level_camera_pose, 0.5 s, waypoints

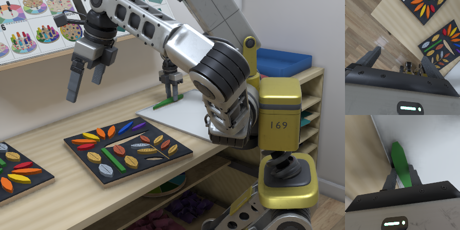R -45 642 1754, 0 100 0, 68 0 -74, 33. L -217 282 874, -39 91 12, 28 0 96, 110. Base. Camera 668, -3 38 92, 100 7 0
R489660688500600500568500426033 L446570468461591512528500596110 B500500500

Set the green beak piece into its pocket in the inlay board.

R488655688500600500569500428023
